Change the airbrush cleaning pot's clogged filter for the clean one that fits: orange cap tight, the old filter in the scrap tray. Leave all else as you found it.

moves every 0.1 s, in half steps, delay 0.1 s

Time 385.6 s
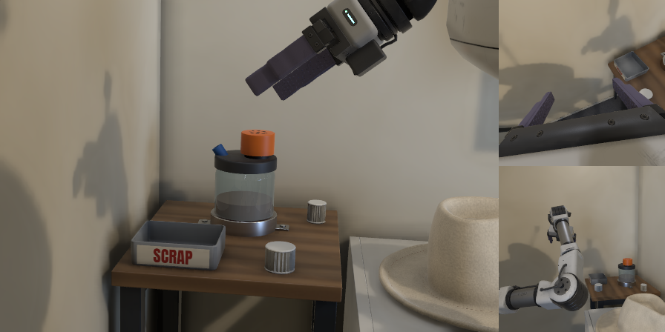C513 R507526451423563512527516595110e621548443

hold
B505500500
B517500500
B532500500
B546500500
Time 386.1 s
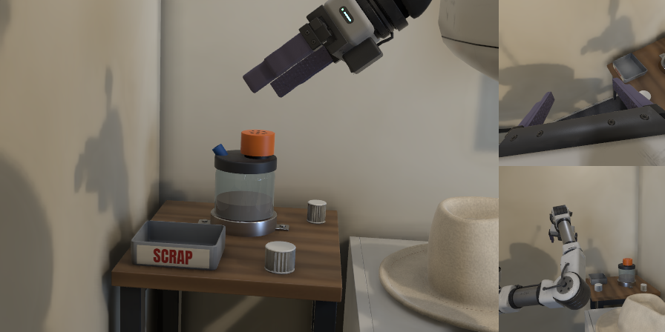C513 R506526455423562512527515595110e620548446

B554500500
B557500500
B553500500
B544500500
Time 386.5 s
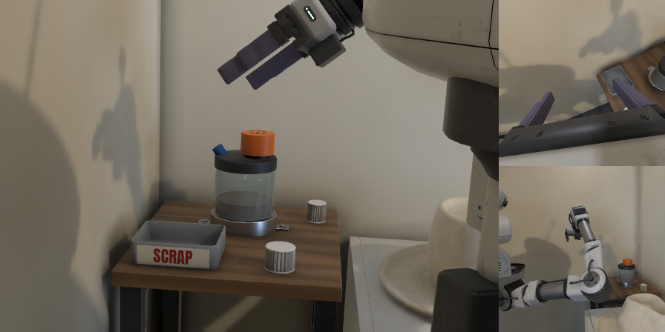C513 R498527477423563512527516595110e613548466

B531500500
B515500500
hold
hold
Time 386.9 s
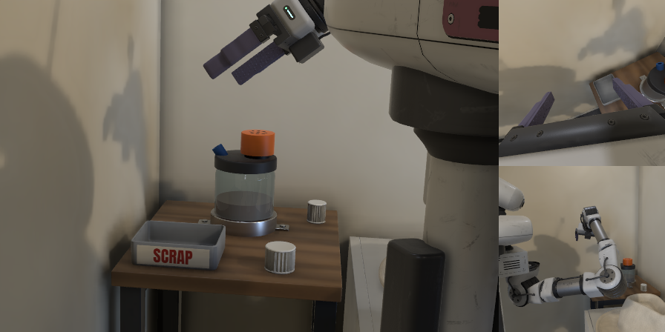C513 R494527488423563511527516595110e609548480

hold
hold
hold
hold
R503504521477520494496
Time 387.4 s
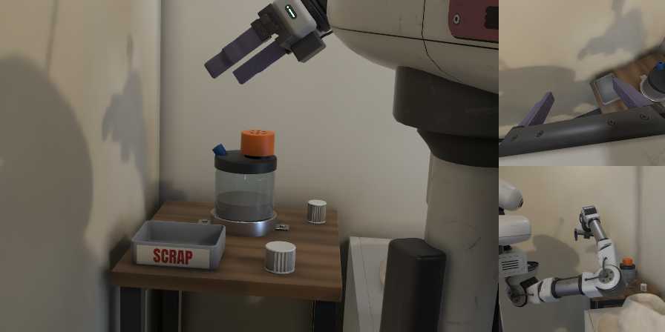C513 R494526487423562512527516595110e609548479

R508508543451542486491
R512510561433560482500
R515512571428572480486
R516512574429582477500
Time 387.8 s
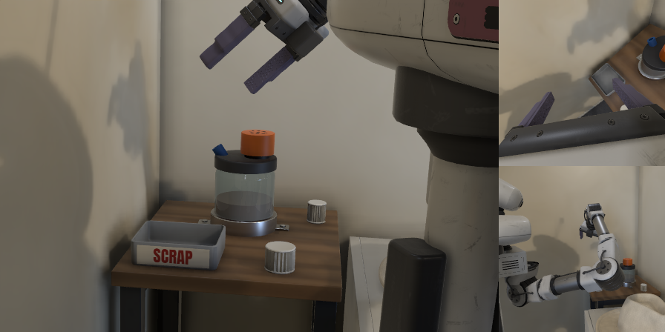C513 R496528495431572510552539576107e608540477

R516512574432588475495e456438497
R516510574438592475500e440462514
R516512577442594473495e434466515
R517512576448598472500e428464513
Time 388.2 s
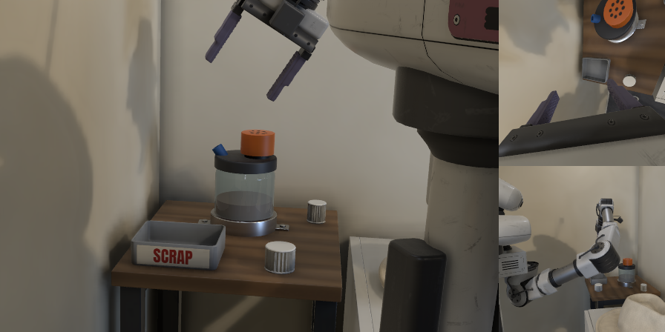C513 R500530511451587508587549506091e599527477

R516510574457602472495e426462508
R516512574464604471500e423460502
R516514574470606470495e415460499
R516518573476606469500e410472502
